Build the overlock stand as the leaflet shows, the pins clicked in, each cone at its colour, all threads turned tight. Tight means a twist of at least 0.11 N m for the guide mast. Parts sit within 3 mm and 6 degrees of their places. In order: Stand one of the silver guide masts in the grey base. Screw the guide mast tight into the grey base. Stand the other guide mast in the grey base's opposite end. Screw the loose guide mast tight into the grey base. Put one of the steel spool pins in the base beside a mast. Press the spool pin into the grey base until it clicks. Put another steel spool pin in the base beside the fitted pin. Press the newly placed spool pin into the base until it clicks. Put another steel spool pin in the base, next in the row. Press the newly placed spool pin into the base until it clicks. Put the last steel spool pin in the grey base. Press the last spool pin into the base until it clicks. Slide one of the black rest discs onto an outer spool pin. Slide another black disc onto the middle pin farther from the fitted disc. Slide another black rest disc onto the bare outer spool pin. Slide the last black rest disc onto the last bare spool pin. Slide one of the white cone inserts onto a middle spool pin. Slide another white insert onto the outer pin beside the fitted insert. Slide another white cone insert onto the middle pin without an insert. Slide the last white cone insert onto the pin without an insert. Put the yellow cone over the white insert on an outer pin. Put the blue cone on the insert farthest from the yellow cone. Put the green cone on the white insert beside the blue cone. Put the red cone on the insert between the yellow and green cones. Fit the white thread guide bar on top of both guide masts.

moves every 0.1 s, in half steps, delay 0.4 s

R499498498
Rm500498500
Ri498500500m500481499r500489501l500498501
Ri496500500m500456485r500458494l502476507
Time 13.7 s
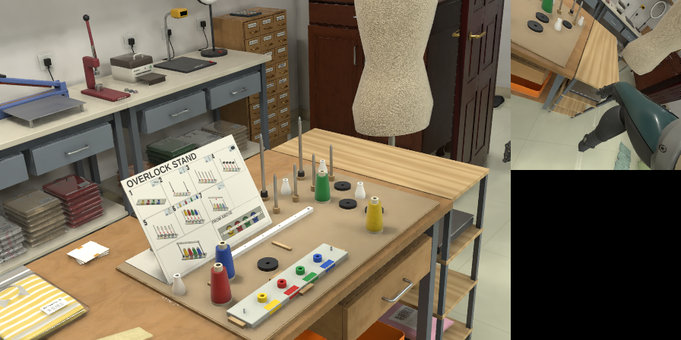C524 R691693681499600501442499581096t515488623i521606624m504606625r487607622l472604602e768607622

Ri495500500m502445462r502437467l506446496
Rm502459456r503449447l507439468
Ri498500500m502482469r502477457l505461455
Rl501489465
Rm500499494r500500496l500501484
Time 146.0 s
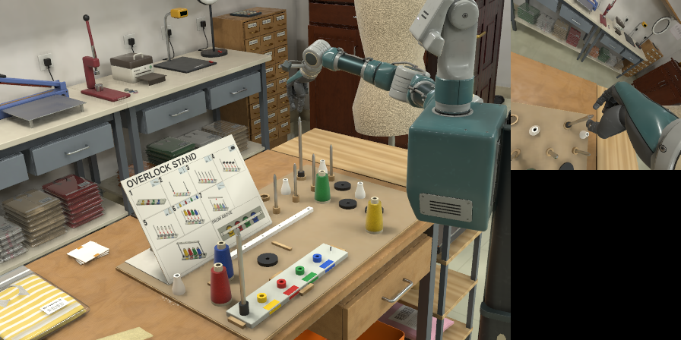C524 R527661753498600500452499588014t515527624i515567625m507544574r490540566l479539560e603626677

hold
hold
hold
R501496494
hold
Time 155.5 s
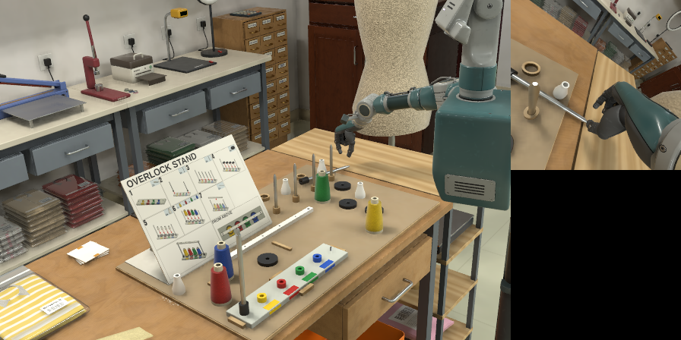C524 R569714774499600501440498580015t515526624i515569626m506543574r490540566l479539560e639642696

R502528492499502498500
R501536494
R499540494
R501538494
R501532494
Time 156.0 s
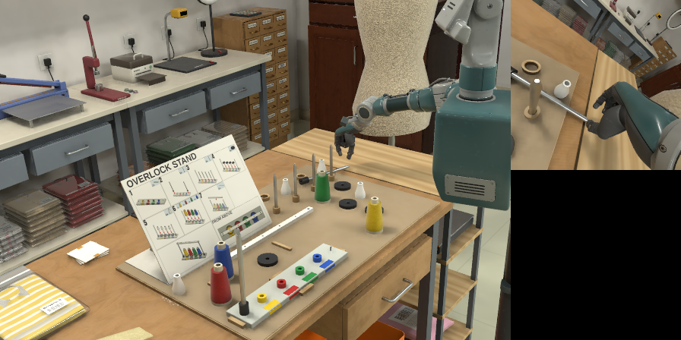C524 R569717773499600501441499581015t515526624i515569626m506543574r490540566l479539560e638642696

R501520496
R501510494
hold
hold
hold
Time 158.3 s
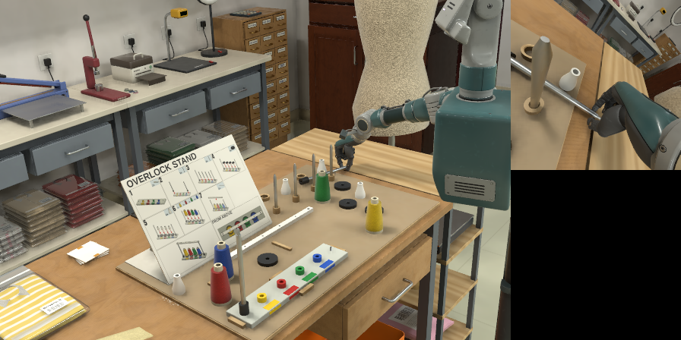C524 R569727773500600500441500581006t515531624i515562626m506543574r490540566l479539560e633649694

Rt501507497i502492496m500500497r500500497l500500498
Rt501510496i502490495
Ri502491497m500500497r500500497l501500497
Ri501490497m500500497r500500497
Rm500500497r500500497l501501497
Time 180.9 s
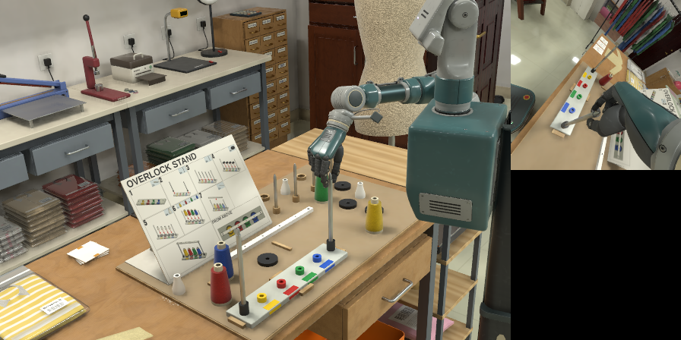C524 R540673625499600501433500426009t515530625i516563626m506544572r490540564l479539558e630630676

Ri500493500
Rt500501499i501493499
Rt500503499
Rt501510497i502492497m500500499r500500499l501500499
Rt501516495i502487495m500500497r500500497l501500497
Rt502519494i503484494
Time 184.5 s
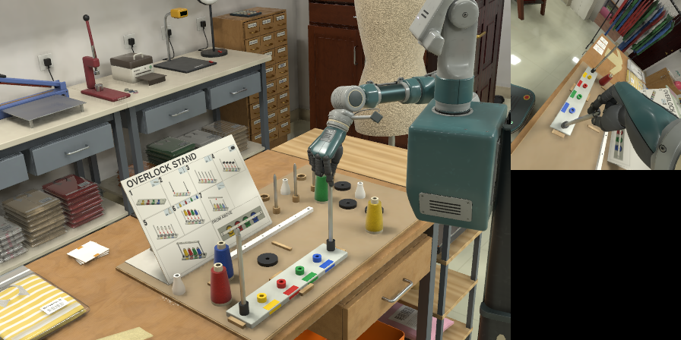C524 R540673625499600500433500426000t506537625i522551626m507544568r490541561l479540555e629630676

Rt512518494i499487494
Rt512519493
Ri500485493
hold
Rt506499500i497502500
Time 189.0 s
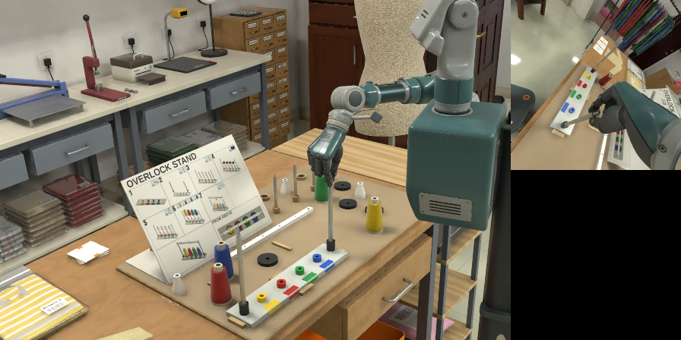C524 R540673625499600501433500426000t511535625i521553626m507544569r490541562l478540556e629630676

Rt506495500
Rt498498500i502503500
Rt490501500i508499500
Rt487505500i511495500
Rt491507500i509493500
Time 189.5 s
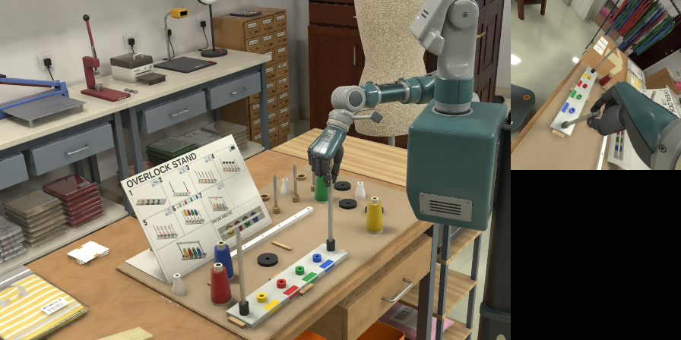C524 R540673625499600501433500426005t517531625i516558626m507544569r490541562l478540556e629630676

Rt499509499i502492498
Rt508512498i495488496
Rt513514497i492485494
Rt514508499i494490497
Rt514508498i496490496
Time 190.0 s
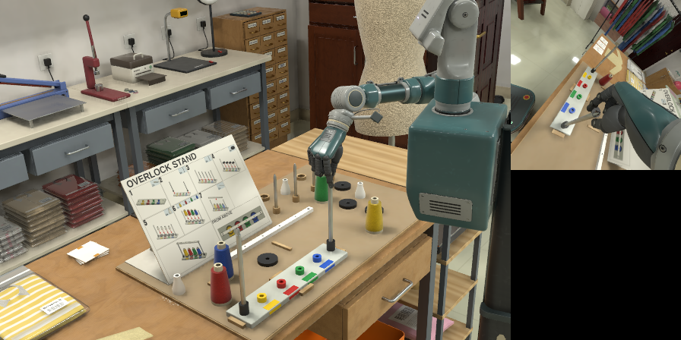C524 R540673625499600501433500426000t505535625i528554627m507544569r490541562l478540556e629630676

Rt515510498
Rt514512496i498489495
Rt513514495i496487494
Rt513515494i496486493
Rt513516494
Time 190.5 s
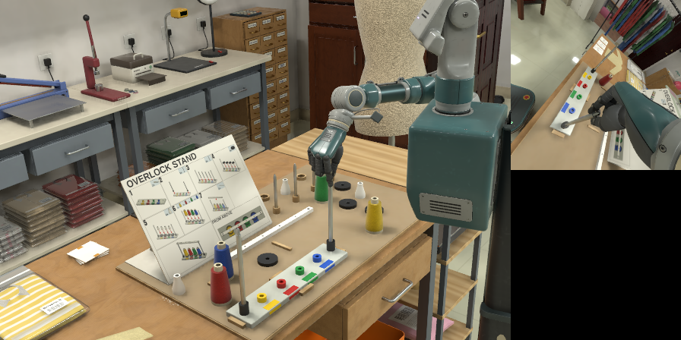C524 R540672625499600501433500426000t508536625i523551626m507544569r490541562l478540556e629630676

Rt511518494
Ri503484494
Rt504500500i500501500
Rt504497500i499504500
Rt504496500i499505500
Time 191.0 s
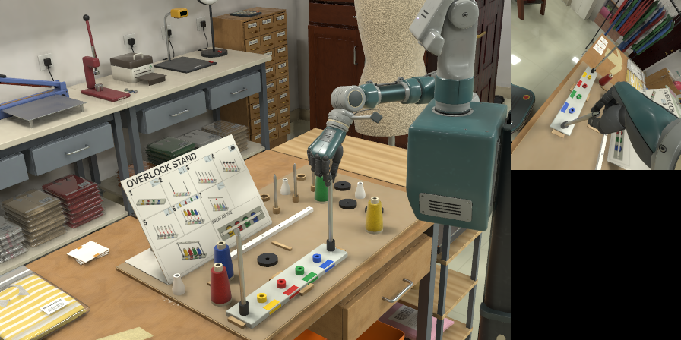C524 R540673625499600501433500426000t514534625i516554626m507544569r490541562l478540556e629630676

Rt500497500i501503500
Rt493499500i507501500
Rt488503500i511497500
Rt488507500i510494500
Rt495508499i505493499
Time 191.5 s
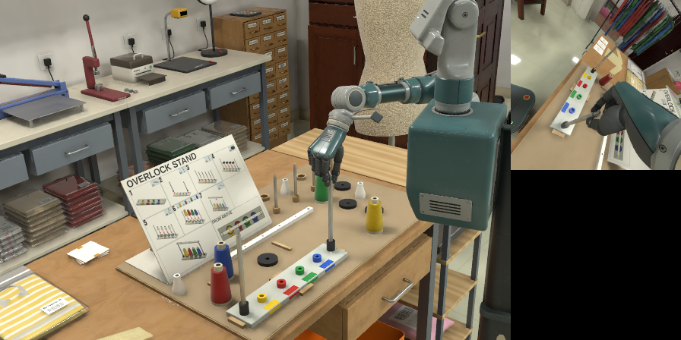C524 R540673625499600501433500426006t517531625i516558626m507544569r490541562l478540556e630630676

Rt505511498i498489497
Rt512513497i493485495
Rt513513497i493485494
Rt513508499i494490496
Rt514509498i494489495
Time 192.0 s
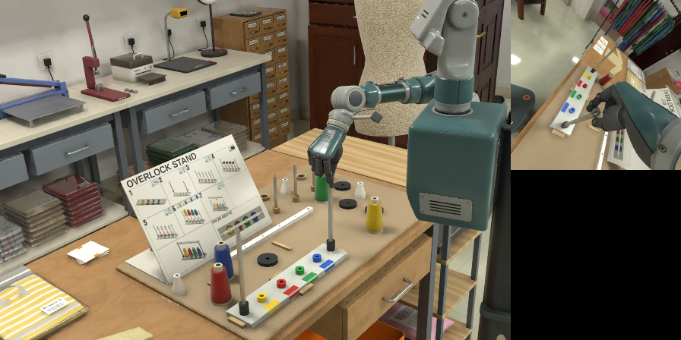C524 R540673625499600501433500426000t505537625i528553626m507544569r490541562l478540556e629630676

Rt513510497i493489494
Rt514512496i495488494
Rt514514495
Rt513517494
Rt511518493
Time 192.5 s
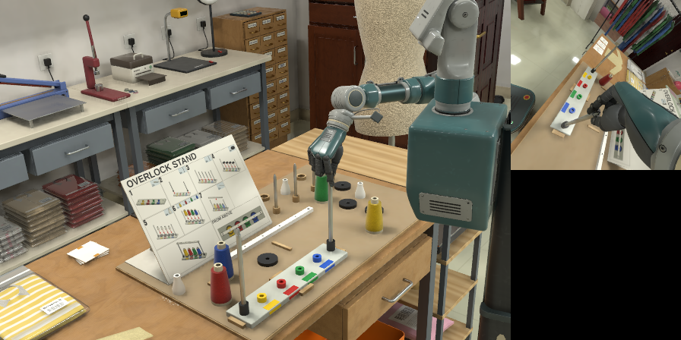C524 R540673625499600501433500426000t508537625i524549625m507544569r490541562l478540556e629630676

hold
Rt509519493i500483493
Rt505498500i496504500
Rt505495500i494507500
Rt503496500i493506500
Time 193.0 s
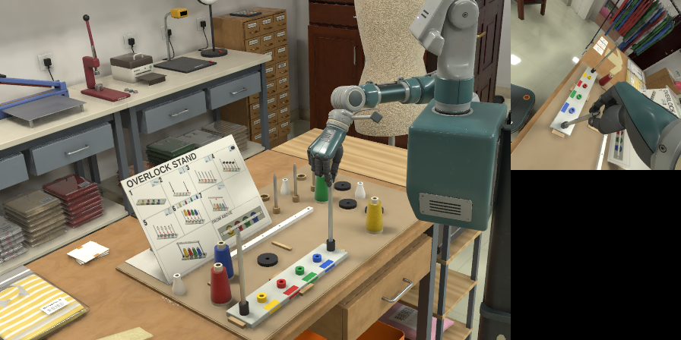C524 R540673625499600501433500426000t513534625i520553626m507544569r490541562l478540556e629630676

Rt496498500i502502500
Rt490502500i509498500
Rt488506500i512495500
Rt492507499i508494499
Rt500509499i500491498
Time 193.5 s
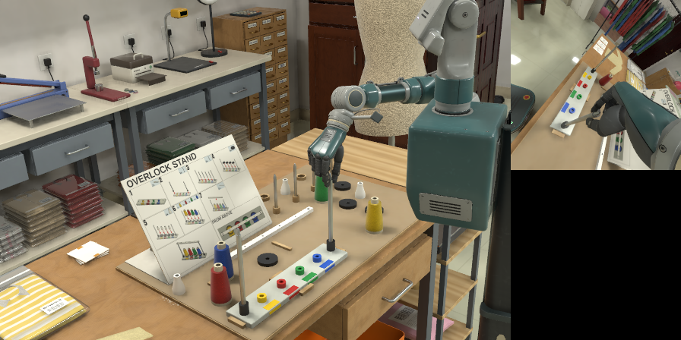C524 R540673625499600501433500426007t517530625i516559626m507544569r490541562l478540556e630630676

Rt509512498i494487496
Rt513514498i492484495
Rt514508499i495490496
Rt514509498
Rt515511497
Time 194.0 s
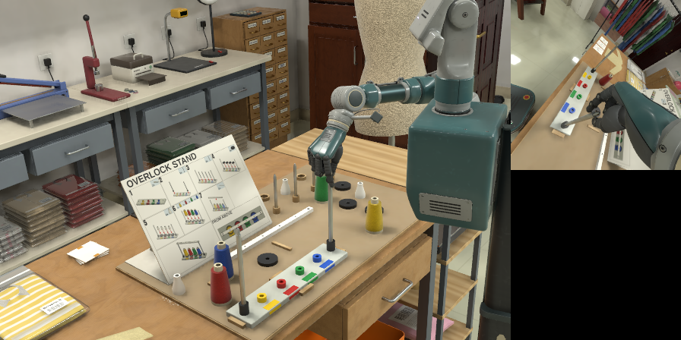C524 R540673625499600501433500426000t506537624i526551625m507544569r490541562l478540556e629630676

Rt514512496i496488494
Rt513513495i495487493
Rt513515494i496486493
hold
Rt511519493i503484494
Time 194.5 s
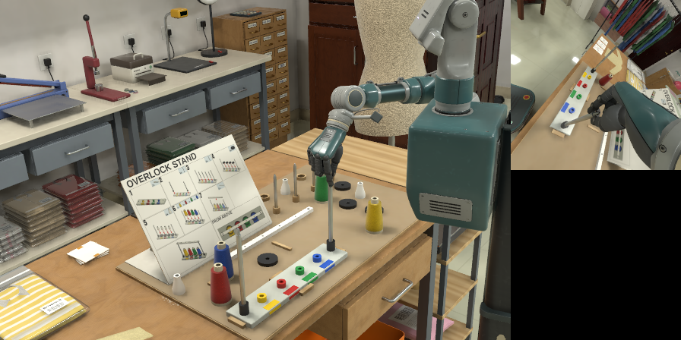C524 R540673625499600501433500426000t509537625i524551626m507544569r490541562l478540556e629630676

hold
Rt504499500i500501500
Rt504496500i499504500
Rt503496500i499505500
Rt498498500i502503500
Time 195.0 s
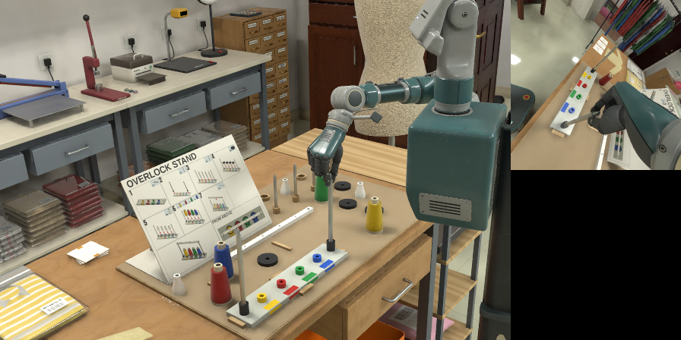C524 R540673626499600501433500426000t515534625i517555626m507544569r490541562l478540556e629630676

Rt491500500i507500500
Rt488504500i511496500
Rt489506500i510494500
Rt497508500i504492499
Rt506511499i496488497
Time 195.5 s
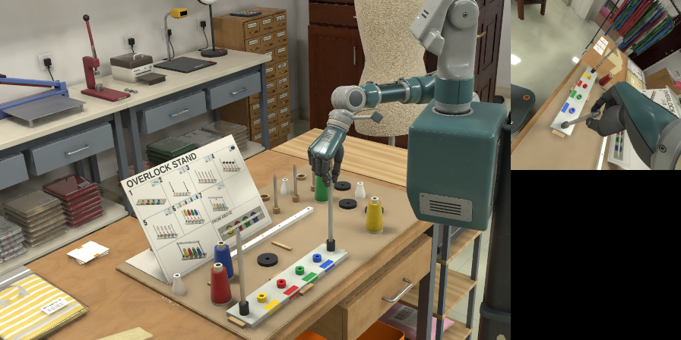C524 R540673625499600501433500426006t517530625i516559626m507544569r490541562l478540556e630630676

Rt513514497i492484494
Rt515509498i494489496
hold
Ri495489495
Rt513511496i495488494
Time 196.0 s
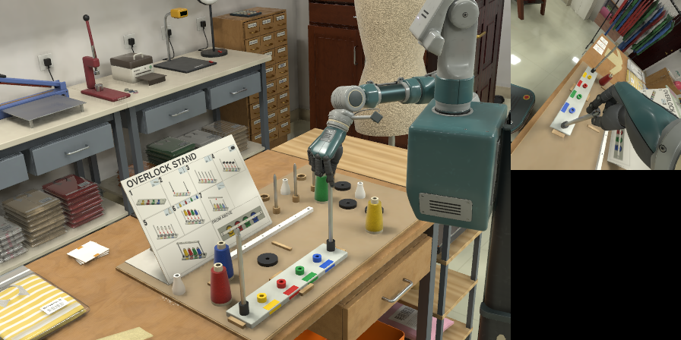C524 R540673625499600501433500426000t507538625i526550625m507544569r490541562l478540556e629630676

Rt513513495
Rt513515494i496487493
Rt513516494i497486493
Rt513517494
hold
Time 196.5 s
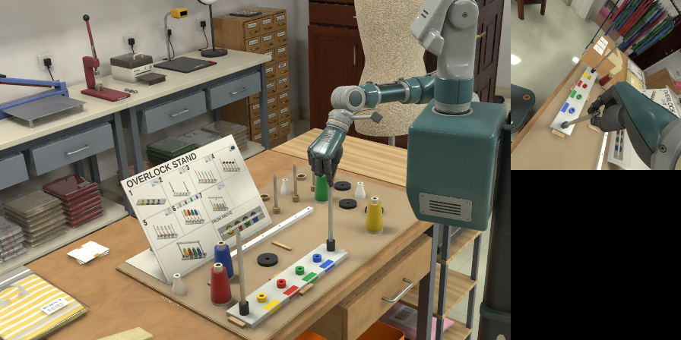C524 R540673625499600501433500426000t508536625i523551626m507544569r490541562l478540556e629630676

Rt508500500i498502500
Rt507497500i498504500
Rt505496500i498505500
Rt501497500i500503500
Rt494499500i505501500
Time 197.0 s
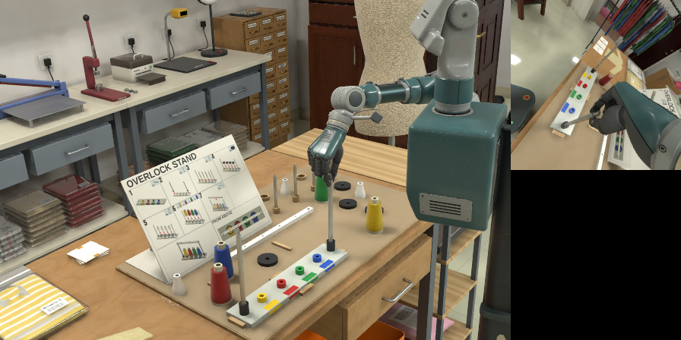C524 R540673625499600501433500426000t512534625i518554626m507544569r490541562l478540556e629630676

Rt489503500i510498500
Rt488506500i511495500
Rt493507500i506493500
Rt502510499i499490498
Rt510513498i493486495
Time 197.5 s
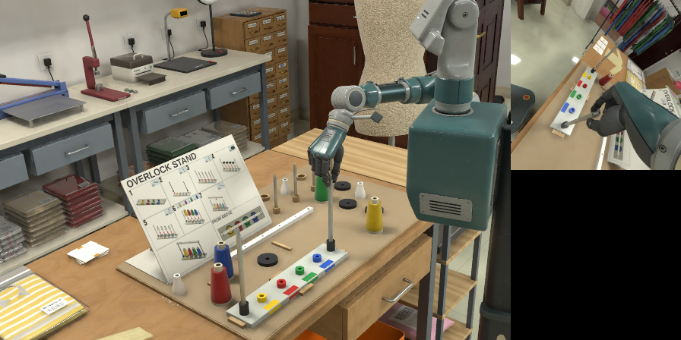C524 R540673625499600501433500426007t514530625i519559626m507544569r490541562l478540556e629630676

Rt513514497i493485494
Rt514508498i495490496
Rt514509498
Rt514510497i495489495
Rt513512496i495488494
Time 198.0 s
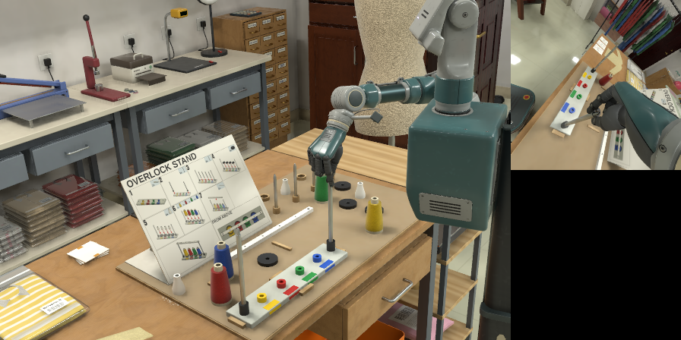C524 R540673625499600501433500426000t507538625i525550625m507544569r490541562l478540556e629630676

Rt513514495i496487493
Rt513516494i497486493
hold
hold
Rt510519493
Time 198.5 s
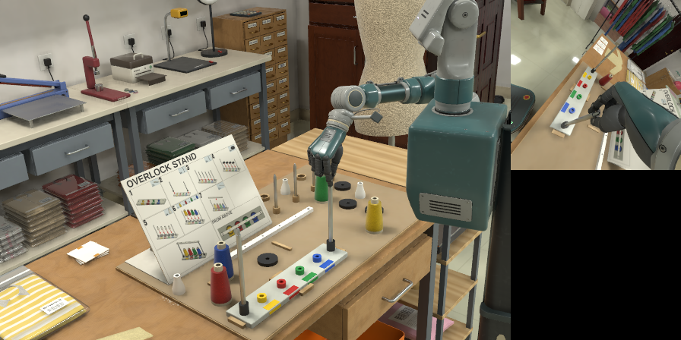C524 R540673625499600501433500426000t509535625i520552626m507544569r490541562l478540556e629630676

Rt505499499i499502500
Rt504496499i498505500
Rt503496500i499505500
Rt496498500i503503500
Rt490501500i508499500
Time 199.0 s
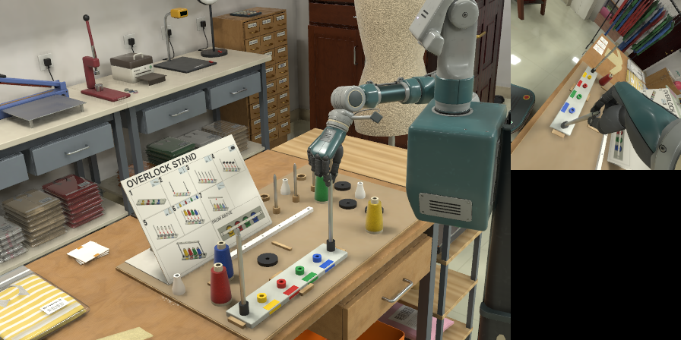C524 R540673625499600501433500426001t514534625i517554626m507544569r490541562l478540556e629630676

Rt487505500i511495500
Rt491507500i509493500
Rt499509500i502492499
Rt508512499i495488497
Rt513514497i492485494
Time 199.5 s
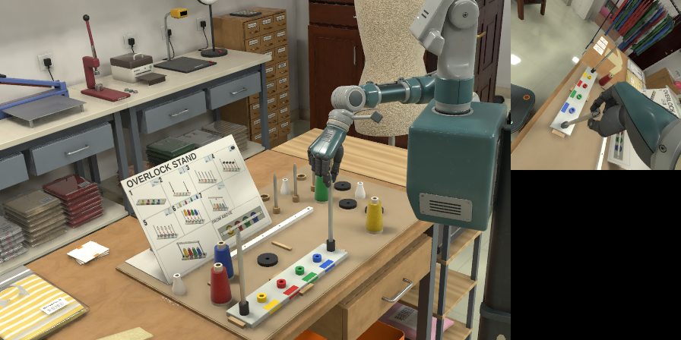C524 R540673625499600501433500426006t511530625i522558626m507544569r490541562l478540556e629630676

Rt514508499i494489496
Rt514508498i496490496
Rt514509497
Rt513512496i497489495
Rt513514495i497488494
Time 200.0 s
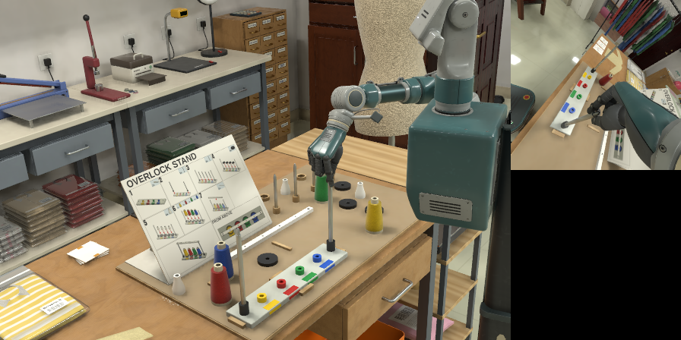C524 R540673625499600501433500426000t506538625i524551626m507544569r490541562l478540556e629630676

Rt512516494i497487493
hold
Rt512518494i498486493
Rt511518494
Rt507499500i496502500
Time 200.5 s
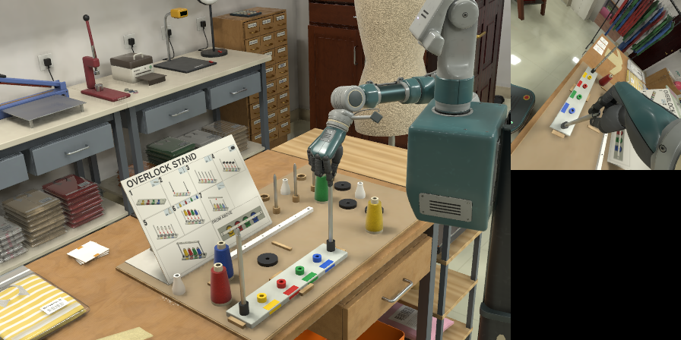C524 R540673625499600501433500426000t509534625i522551626m507544569r490541562l478540556e629630676

Rt507496500i496505500
Rt507495500i497506500
Rt500497500i500503500
Rt493500500i506501500
Rt488504500i510496500
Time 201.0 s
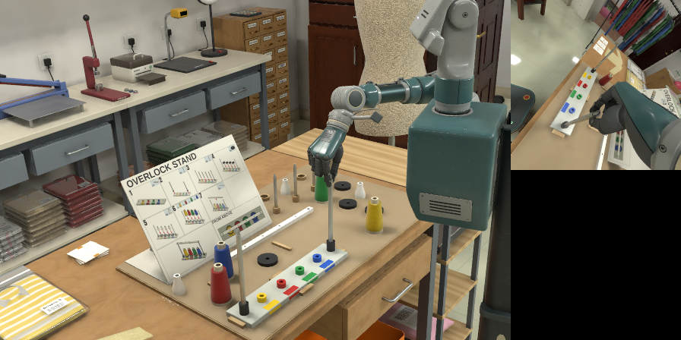C524 R540673625499600501433500426002t513533625i518556626m507544569r490541562l478540556e629630676

Rt488507500i511494500
Rt495508499i505493499
Rt504510499i497490497
Rt512513498i493485495
Rt513513497i493485494
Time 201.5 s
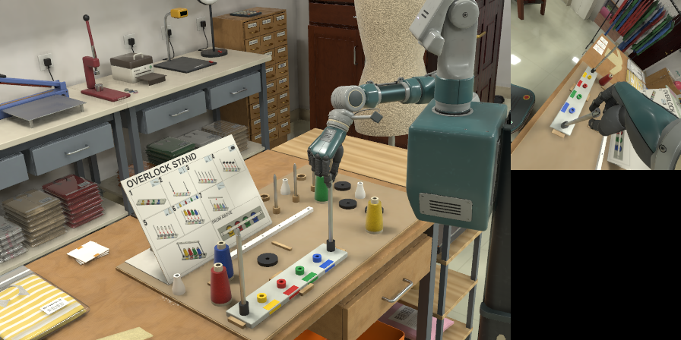C524 R540673625499600501433500426004t508532625i524557626m507544569r490541562l478540556e629630676

Rt514508498i495490496
Rt514509498
Rt514511497
Rt514513496i497488494
Rt514514495i497487494
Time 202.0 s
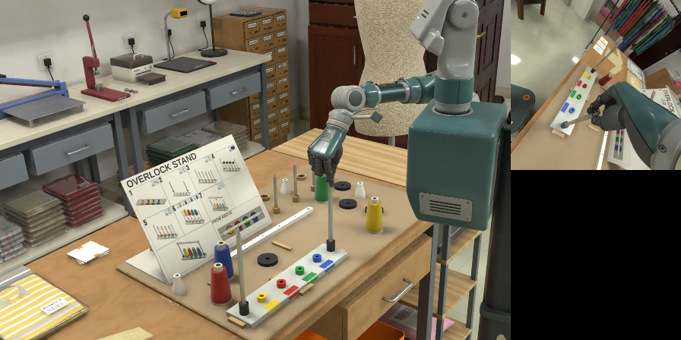C524 R540672625499600501433500426000t507538625i524551626m507544569r490541562l478540556e629630676

Rt514515494i497486493
Rt513516494i497485493
hold
hold
Rt510495501i493506501
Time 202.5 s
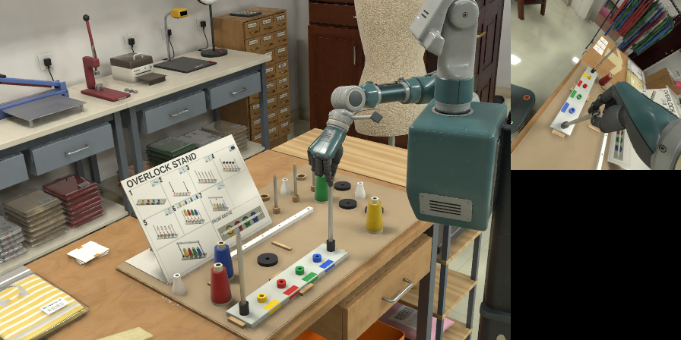C524 R540673625499600501433500426000t508537624i523551626m507544569r490541562l478540556e629630676

Rt510493501i493508501
Rt508494500i495507500
Rt498498500i503502500
Rt490502500i509499500
Rt488506500i511495500
Rt491507500i507493499
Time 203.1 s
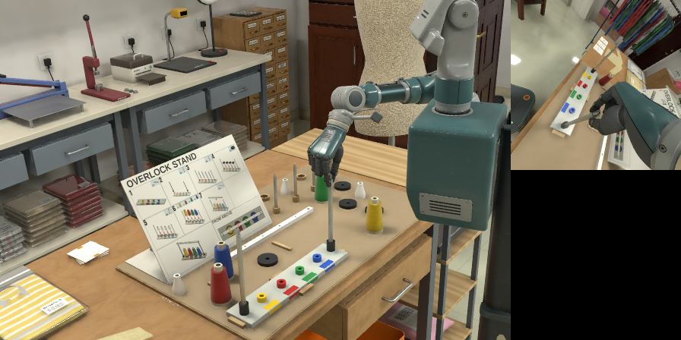C524 R540673625499600501433500426004t515532625i517557626m507544569r490541562l478540556e629630676

Rt500509499i500491498
Rt509512498i494487496
Rt514514497i493485494
Rt514508499i495490497
Rt514508498i495490496
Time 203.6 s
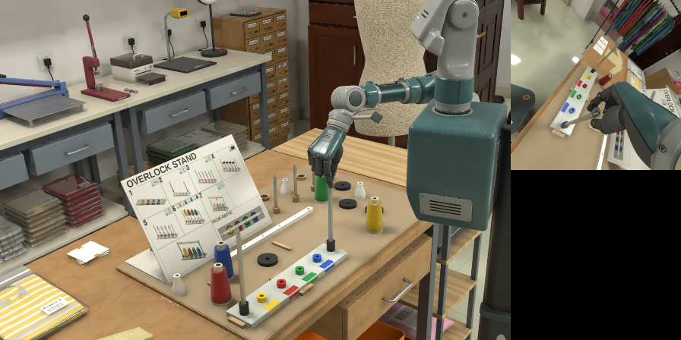C524 R540673625499600501433500426000t505534625i527555626m507544569r490541562l478540556e629630676

Rt513510497i494489494
Rt513512496i496488494
Rt514515495
Rt514517494
Rt513517494i497486493
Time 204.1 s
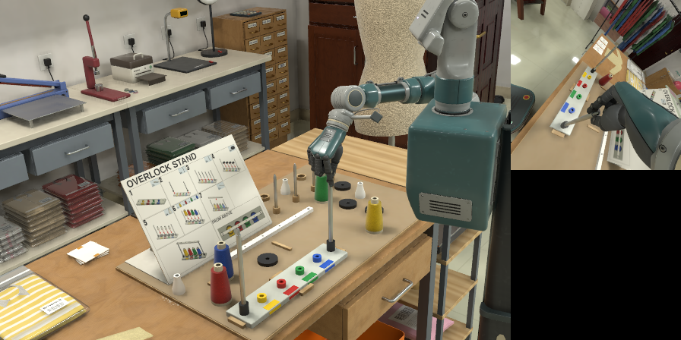C524 R540672625499600501433499426000t508537625i524550626m507544569r490541562l478540556e629630676

Ri497485493
Rt512517494
Rt507514495i499486494
Rt506505498i495496498
Rt507496500i495505500
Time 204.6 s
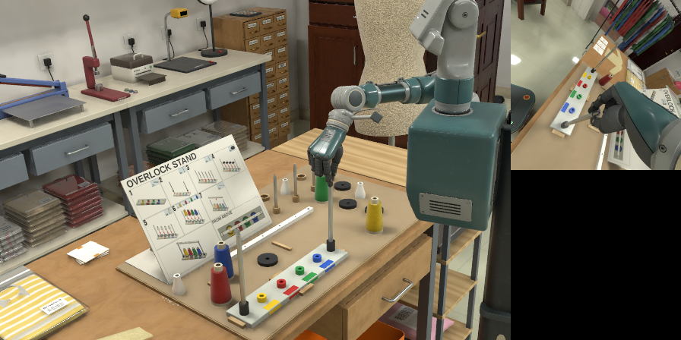C524 R540673625499600501433500426000t509536624i523552626m507544569r490541562l478540556e629630676

Rt507496500i499506500
hold
Rt500498500i501502500
Rt498499500i502501500
Rt499500500i500501500
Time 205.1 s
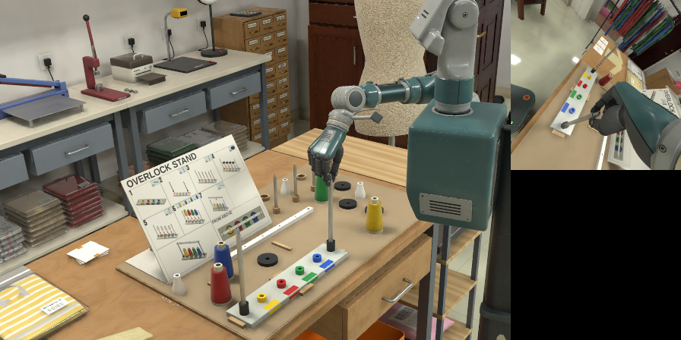C524 R540673625499600501433500426002t513532624i516555626m507544569r490541562l478540556e629630676

Rt500501500m500500501r500500501l500500501
Rt499502500i498502500m500499504r500500502l500500502
Ri499502500m500500502
Rt499500500i500503500m500500502r500500502
R503500497i500502500m500500502r500500502l500500501
R505500497
R505498497
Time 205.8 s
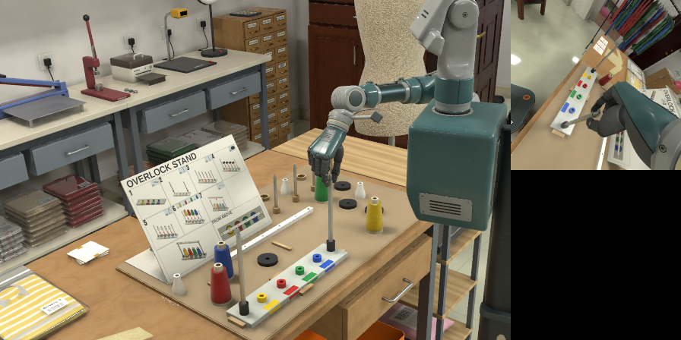C524 R540673625499600501433500426007t516530624i516560626m507544570r490541563l478540557e629630676

Rl501499501
hold
hold
Rt499504500i500496500
Rt499505500i500494500
